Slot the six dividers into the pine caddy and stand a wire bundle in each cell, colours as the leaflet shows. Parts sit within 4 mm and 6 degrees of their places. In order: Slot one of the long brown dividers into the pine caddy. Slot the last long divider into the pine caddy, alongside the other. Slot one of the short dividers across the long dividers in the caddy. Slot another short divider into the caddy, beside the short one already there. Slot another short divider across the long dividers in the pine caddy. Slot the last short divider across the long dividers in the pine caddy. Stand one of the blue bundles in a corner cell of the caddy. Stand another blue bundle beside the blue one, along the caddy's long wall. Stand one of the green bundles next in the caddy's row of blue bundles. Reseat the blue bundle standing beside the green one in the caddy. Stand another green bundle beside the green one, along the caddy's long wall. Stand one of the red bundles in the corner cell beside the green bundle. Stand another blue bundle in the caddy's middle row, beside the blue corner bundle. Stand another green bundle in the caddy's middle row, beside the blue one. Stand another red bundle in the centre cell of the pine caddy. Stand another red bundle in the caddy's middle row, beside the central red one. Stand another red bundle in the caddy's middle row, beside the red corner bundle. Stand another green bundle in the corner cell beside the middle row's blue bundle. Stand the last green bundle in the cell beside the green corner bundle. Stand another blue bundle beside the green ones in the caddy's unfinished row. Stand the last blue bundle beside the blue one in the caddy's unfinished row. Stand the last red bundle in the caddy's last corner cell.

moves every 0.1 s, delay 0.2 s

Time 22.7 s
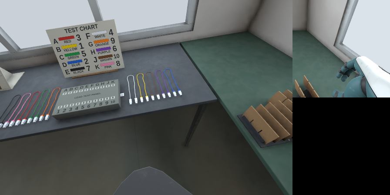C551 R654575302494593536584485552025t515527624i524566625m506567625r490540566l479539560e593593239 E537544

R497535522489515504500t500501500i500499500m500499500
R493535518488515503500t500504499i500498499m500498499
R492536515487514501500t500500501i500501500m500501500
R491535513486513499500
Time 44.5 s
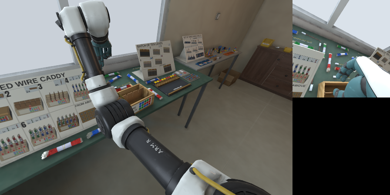C539 R454566383502600497474504597022t515528625i524565625m507566625r491540566l479539560e483575313 E460532

B500502503
B501509513
B503519528
B504528542
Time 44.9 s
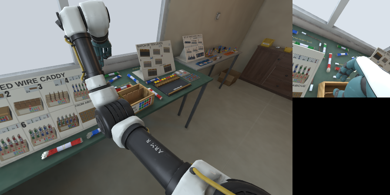C539 R453566383501600496474504597022t515528625i524565625m507566625r491540566l479539560e481575312 E460532

B504536554
B504543564
B504547569
B504549574
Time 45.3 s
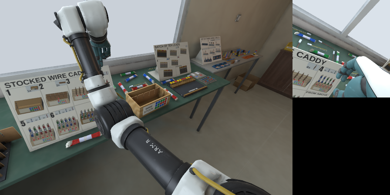C539 R453566382502600496474504597022t515528625i524565625m507566625r491540566l479539560e477574310 E460532

B504548573
B504547570
B504542562
B504535553
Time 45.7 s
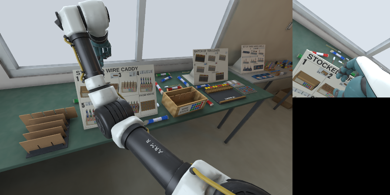C539 R454566382502600496474504597022t515528625i524565625m507566625r491540566l479539560e479575311 E460532

B503527542
B502519528
B501509513
hold
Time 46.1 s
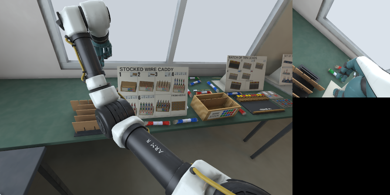C538 R454566383502600497474504597022t515528625i524565625m507566625r491540566l479539560e483575313 E460532

hold
hold
hold
hold
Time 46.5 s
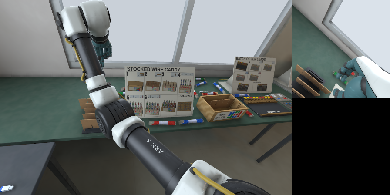C539 R454566383501600496474504597022t515528625i524565625m507566625r491540566l479539560e483575313 E460532

hold
hold
hold
R498507501500501500500
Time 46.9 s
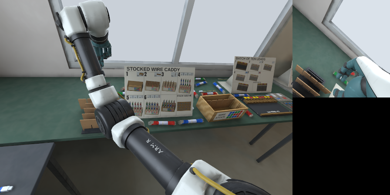C539 R454566383502600497474504597022t515528625i524565625m507566625r491540566l479539560e483575313 E460532

R494517503500502500500
R490530505500502500500
R489537507500503499500
R488544508501504499500
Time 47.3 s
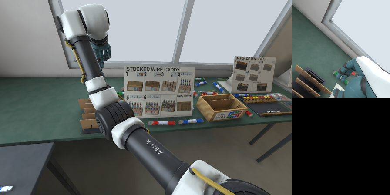C539 R452571384501600496476504597022t515528625i524565625m507566625r491540566l479539560e483578312 E460532

R487547509501504500500
R487549508502503501500
R488548507502503501500
R490544505502502501500
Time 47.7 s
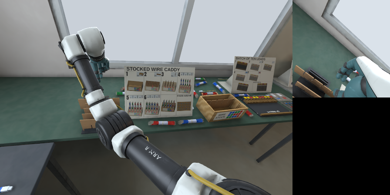C539 R446592389502600497481503598022t515528625i524565625m507566625r491540566l479539560e483587309 E460532

R492537503502502501500
R495529502502502501500
R497521501502501501500
R498510500
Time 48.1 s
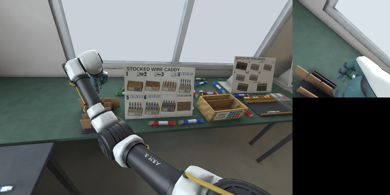C539 R443608391501600499484501599022t515528625i524565625m507566625r491540566l479539560e484595306 E460532

hold
R500498499
hold
hold
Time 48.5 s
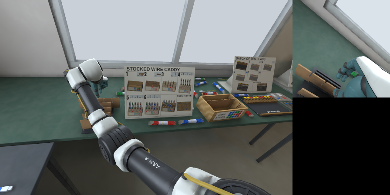C539 R443612391500600500484500599022t515528625i524565625m507566625r491540566l479539560e485596305 E460532

R500506498t500504499
R500514498t501513497i499496499m499496499r500501498l500500498
R499520498t500504499i499500500m500499500r500501500l501500500
R499521499t501511497i499495499m500495498r500501498l500500499
R500517498t499496502i500499501m500498501r500500501l500500501
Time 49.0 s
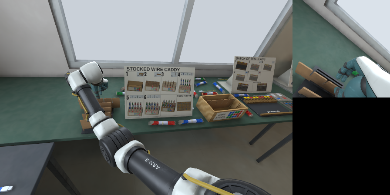C539 R442619391500600500484500599013t515536623i523563625m506564624r491540565l479539559e486599304 E460532

R501512498t500503500i500499500m500498500r499500500l500500499
R500505499t499494502i501500501m500500502r499500501l500500501
hold
hold
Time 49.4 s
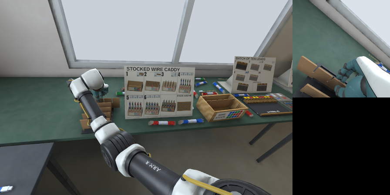C539 R442624391500600500484500599010t515536624i523562625m506561625r490540565l479539559e487602303 E460532

hold
Rt500505500i500495500m500494500
Ri500494500
Rt500506500i500494500m500494500
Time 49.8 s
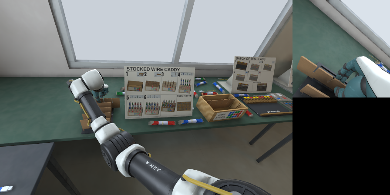C539 R442624391500600500484500599012t515533625i524560626m506560626r490541566l478539560e487601303 E460532

Rt500505500i500494500m500494499
Rt500505500i500494500m500494500
Rt501504499i499497499m500497499
Rt502517493i497493496m499493495r500500498l501500498
